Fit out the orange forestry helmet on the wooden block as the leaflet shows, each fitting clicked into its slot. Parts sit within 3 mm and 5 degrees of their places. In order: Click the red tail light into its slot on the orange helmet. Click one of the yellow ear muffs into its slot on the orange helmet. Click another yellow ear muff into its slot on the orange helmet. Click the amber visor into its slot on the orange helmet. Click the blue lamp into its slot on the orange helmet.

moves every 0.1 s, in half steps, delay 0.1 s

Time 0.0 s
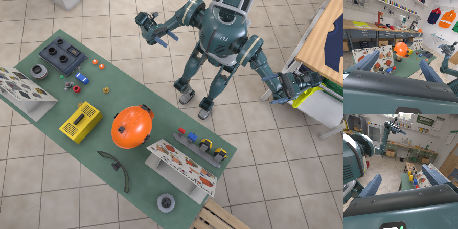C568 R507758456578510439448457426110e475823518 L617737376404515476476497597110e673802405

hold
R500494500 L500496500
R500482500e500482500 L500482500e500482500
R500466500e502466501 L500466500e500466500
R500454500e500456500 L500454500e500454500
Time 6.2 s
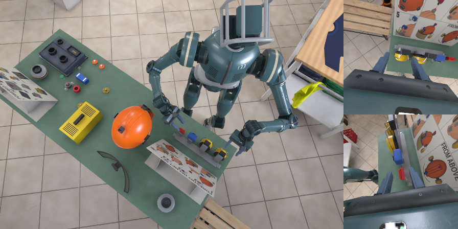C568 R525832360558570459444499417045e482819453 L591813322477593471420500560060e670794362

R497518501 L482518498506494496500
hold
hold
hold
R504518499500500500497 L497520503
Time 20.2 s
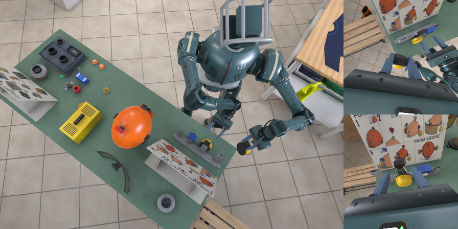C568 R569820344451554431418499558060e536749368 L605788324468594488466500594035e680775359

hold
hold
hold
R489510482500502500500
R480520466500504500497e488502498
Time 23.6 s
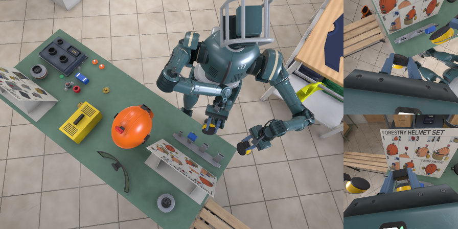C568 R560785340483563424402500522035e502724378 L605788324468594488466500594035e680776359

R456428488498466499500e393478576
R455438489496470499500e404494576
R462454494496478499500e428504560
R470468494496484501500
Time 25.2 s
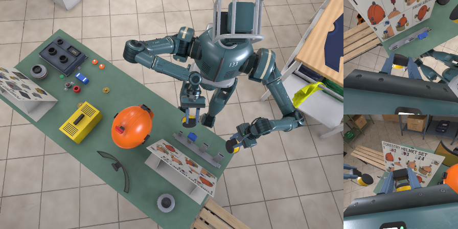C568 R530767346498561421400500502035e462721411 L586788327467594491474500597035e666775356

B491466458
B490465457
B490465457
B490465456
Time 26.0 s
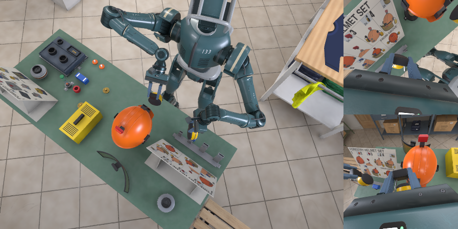C568 R481767379479561424404500527035e432721458 L530788347466594499499500600035e616775355

B495480476
B496485482
B498491488
B499496494
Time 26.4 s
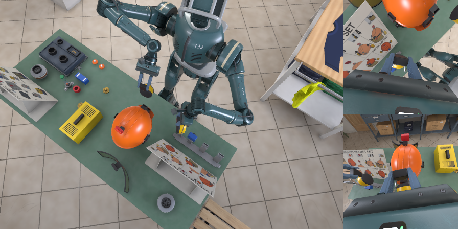C568 R469767390474561425406500533035e425721475 L516788355466594502505500600035e600775357

hold
hold
hold
hold
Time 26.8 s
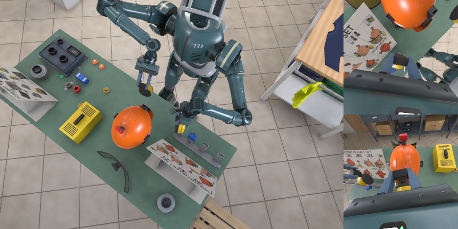C568 R469767390473561426406500534035e425721477 L516788355466594502506500600035e598775357

R480506502503492499500 L496504501500502500500
R459512503503484499500 L489508501501506498500
R439518505503476497500 L482510503501508498500
R430524507505470497500 L480512504499510497500
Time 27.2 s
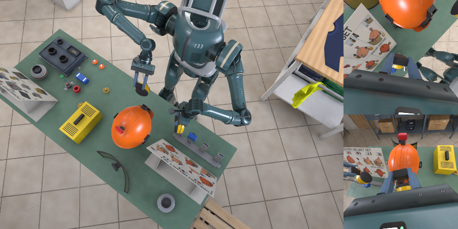C568 R463769391480563425403500526035e422724482 L514790355467594503509500600035e597776357

R435526506504466499500 L479514506498512499500
R444524505504464499500e489534566 L478516503500514500500
R455524502503464499500 L473518504500516500500
R466522501502464501500 L473518504500518500500
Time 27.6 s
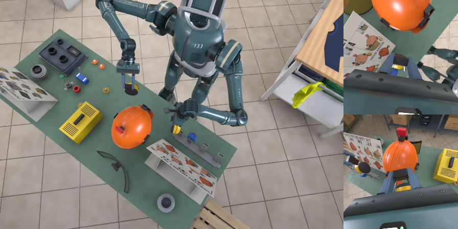C568 R449774392499566425400501501035e416734499 L509793356468594506518500598035e593777357

R477524501501464503500 L473516504500518500500
R487522500499464502500 L475514505499516502500
R492524498498462499500 L473514504501516503500
R492526498498462499500 L474516502501516503500
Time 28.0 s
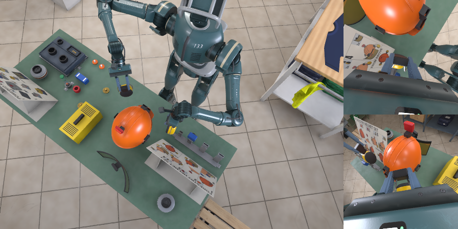C568 R445780392519567428403500474035e415740504 L503797357468594510531501595035e588779357

R488530498498464499500 L472518503501518503500
R482534498496464499500 L472522503499518502500
R473540498494462498500 L470522503499516502500
R467544498494462498500 L470522501502516501500
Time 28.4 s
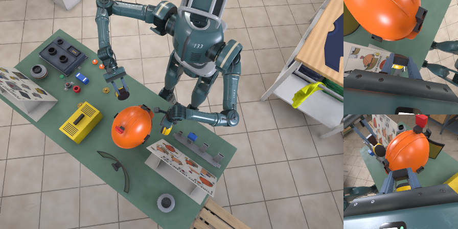C568 R441787392539565435414501449035e414747503 L497801358469594515543500590035e583780358

R459550497494464498500 L472522501502514501500
R451552496494464498500 L474520502499512502500
R449552496495466496500 L479516501499510502500
R449550496495470496500e505532445 L483514501500510500500
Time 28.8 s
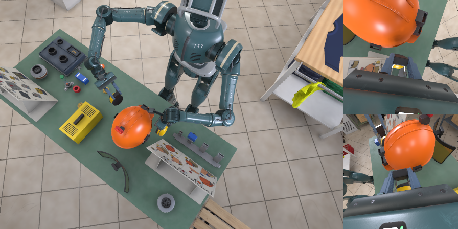C568 R432798391557562446431500428035e413756496 L491806358469593518552500585035e578782358

R456542498495478496500e505522451 L487510500500508500500
R468528500497486497500 L490508499500504500500
R483514501498492499500 L496504501500502500500
R494504498
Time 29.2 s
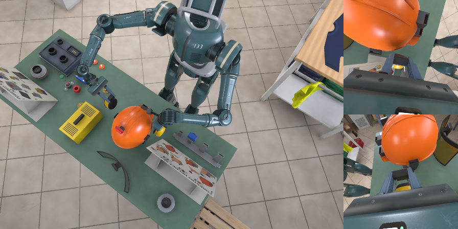C568 R423806391567559454443501418035e415762486 L488808358471593520556500583035e574782359

hold
hold
R507504479
R515506454
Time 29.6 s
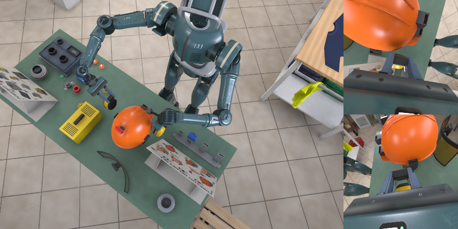C568 R423806390567559454443500418035e415763485 L489808358471593520557500582035e574782359

R524510432502500501500
R527514425
R526518435
R518520453
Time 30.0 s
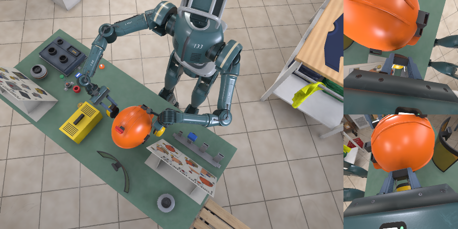C568 R428809376567559455443501418035e418765472 L489808358471593520557500582035e574782359

R508524475
R502528492
R500530500
R499528502
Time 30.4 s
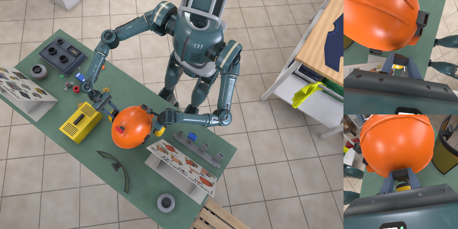C568 R430814371566559454443501418035e422768465 L489808358471593520557500582035e574782359

R499528502502500501500
R499526502
R497530503 L498500499
R499538504
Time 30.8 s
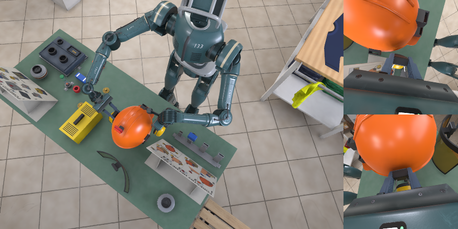C568 R430818371567558453443500418035e423770464 L489808358470593520557500582035e574782359

R499538504505500504500
hold
hold
R497518503
R497500503
